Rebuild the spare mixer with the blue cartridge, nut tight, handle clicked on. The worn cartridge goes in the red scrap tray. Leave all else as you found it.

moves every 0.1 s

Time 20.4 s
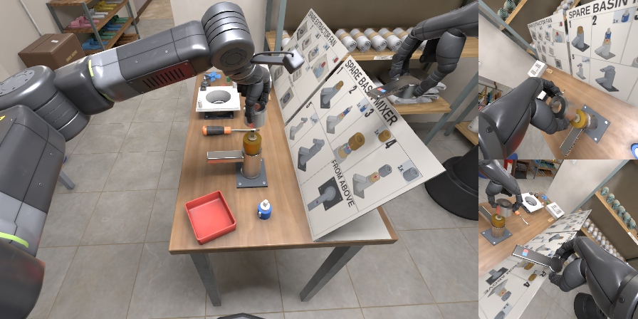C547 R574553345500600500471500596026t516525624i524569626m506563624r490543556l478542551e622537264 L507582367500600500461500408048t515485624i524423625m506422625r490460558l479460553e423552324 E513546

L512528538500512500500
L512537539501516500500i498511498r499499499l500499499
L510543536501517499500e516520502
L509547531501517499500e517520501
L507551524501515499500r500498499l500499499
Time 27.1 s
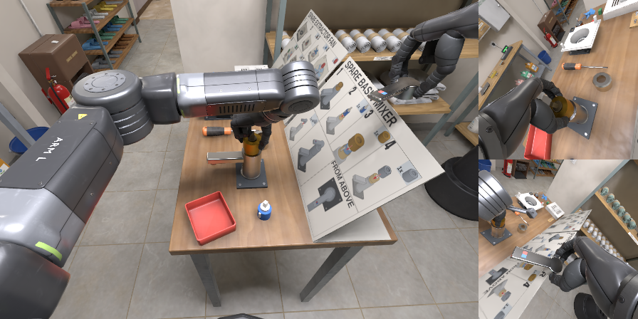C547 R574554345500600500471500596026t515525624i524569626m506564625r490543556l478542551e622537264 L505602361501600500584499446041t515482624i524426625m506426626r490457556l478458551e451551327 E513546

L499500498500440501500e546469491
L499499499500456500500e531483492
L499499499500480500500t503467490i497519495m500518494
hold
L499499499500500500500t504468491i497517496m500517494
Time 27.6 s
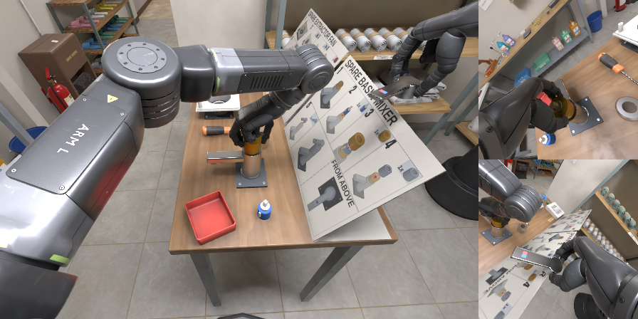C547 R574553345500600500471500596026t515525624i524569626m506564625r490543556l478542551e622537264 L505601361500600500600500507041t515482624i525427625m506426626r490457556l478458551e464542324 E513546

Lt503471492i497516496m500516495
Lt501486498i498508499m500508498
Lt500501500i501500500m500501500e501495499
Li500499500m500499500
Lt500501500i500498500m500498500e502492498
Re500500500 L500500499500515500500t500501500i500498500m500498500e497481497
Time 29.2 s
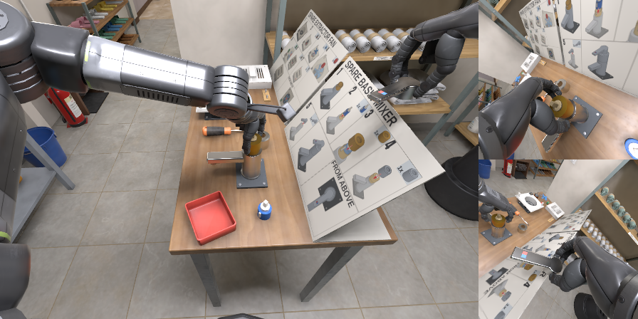C547 R574553345500600500471500596026t515525624i524569626m506564625r490543556l478542551e622537264 L505601360499600500464500407058t515489624i524417626m506417625r490460566l478461559e423529321 E513546

L499501501500540499500
L499500501500535499500
L500501501500532499500
L500501501500532500500
L500500500500532500500e494531505
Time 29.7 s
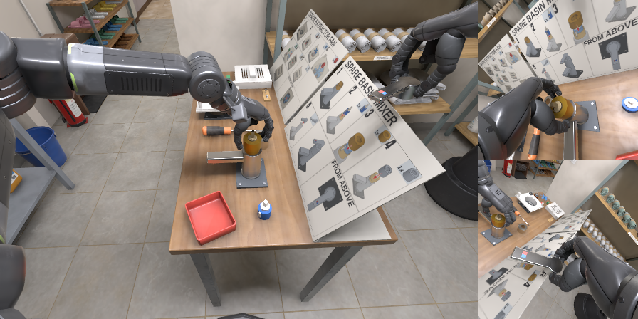C547 R574553345500600500471500596026t515525624i524569626m506564625r490543556l478542551e622537264 L506601361500600500410500456058t515489624i524417626m506417625r490460566l479461559e414535319 E513546

L499500500500533500500e497544506
L498501500500535500500e505545507
L499500500500541500500e518545508
L500502499500548500500e532541510
L500502499500553500500
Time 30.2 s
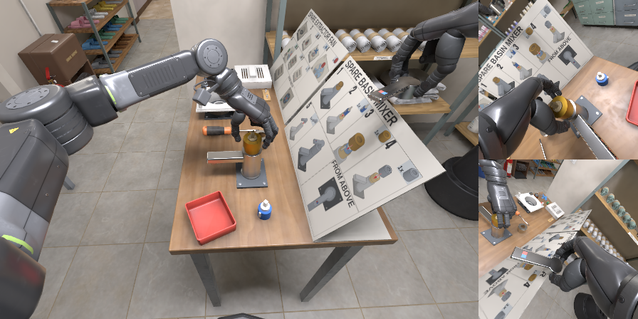C547 R574553345500600500471500596026t515525624i524569626m506564625r490543556l478542551e622537264 L505601361500600500405500530057t515489624i524417626m506417625r490460566l479461559e421558323 E513546

L500501499500556500500
L501499499500542500500
L501500499501519500500
L499500499501504501500
hold
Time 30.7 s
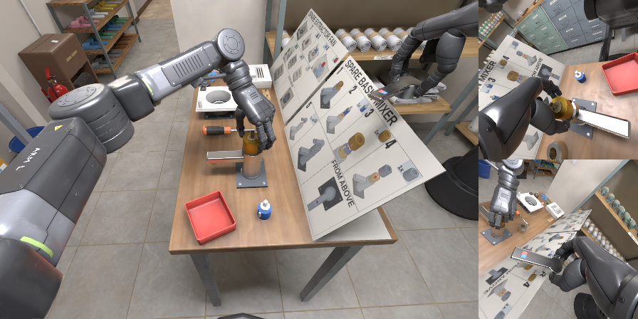C547 R574553345500600500471500596026t515525624i524569626m506564625r490543556l478542551e622537264 L505601360501600500430501571057t515489624i524417626m506417625r490460566l479461559e437559327 E513546

Lt500499500i500501500m500501500
R500500499 Lt500493500i500507500m500507500
Lt500488500i500512500m500512500
Lt500488500i500512500m500512500
L499500499t501494499i499502499m500502499
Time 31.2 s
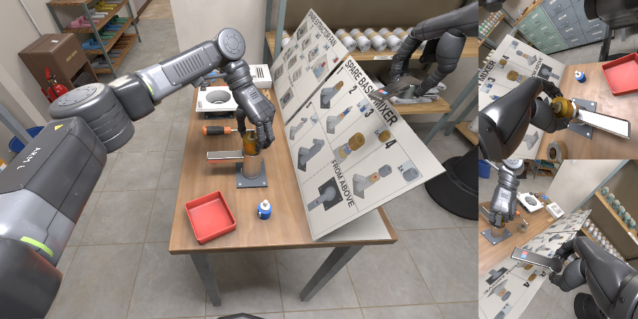C547 R574553345500600500471500596026t515525624i524569626m506564625r490543556l478542551e622537264 L505601360500600500430500571043t515483625i525426626m506425626r490460566l479461559e437559327 E513546

L499500499500483500500t502478495i498507498m500508497r500499498l500500498
L499500500501458500500t503463488i498514496m499515494r500500497e455501493
L498500499501448500500t504460487i498517496m499518494l501500497
L499499498500449499500t504460486i498521495m499521493r500500497e456489489
L500499499500452499500r500500497l501499497
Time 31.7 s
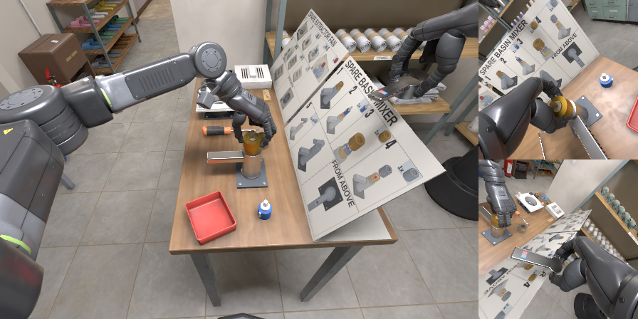C547 R574553345500600500471500596026t515525624i524569626m506564625r490543556l478542551e622537264 L505601361499600500400499502040t514480624i524425625m505425625r490460562l479461556e419558323 E513546

L500500499500457499500
L499500499500460499500r500500497l500500498
L499499499500460500500t505462486m500520493l500500498e493479497
L499500499500461500500t505463487i497519495r500499497l500500498
L499500499500462500500t505464488m500519494l500499498e506485502
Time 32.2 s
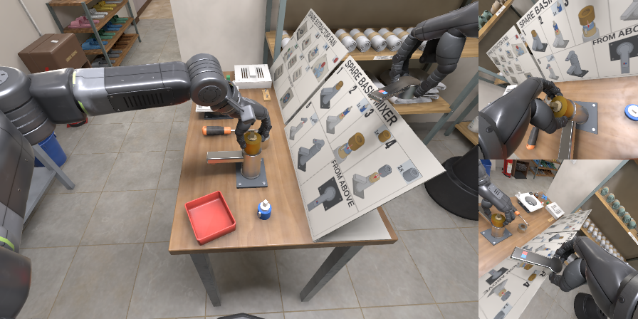C547 R574553345500600500471500596026t515525624i524569626m506564625r490543556l478542551e622537264 L505601360500600500425500434040t514480624i525425625m506425625r490460558l479460553e411549320 E513546

L499500499500460500500t505465489i497519496r500499498
L499500499500454500500t505466489l500499499
L499500499500448501500i497518496r499499499l500499499
L499500500500444501500t504467489m500518494e544493512
L499500500500442500500
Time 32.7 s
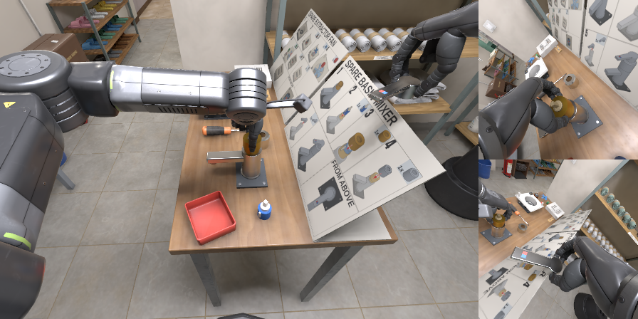C547 R574553345500600500471500596026t515525624i524569626m506564625r490543556l478542551e622537264 L505601361501600500508500400041t516481624i524425625m506425625r490458557l478459551e425546325 E513546

L499500499500441501500t502467490r500499499e554500508
L499501499499440501500e556487503
Re500501500 L499501499499440501500i498518496m500517495r500499499e556475497
L498500499500441501500t501467490i498517496m500516495e552478494
Re500500500 L498500499500442501500e549483490
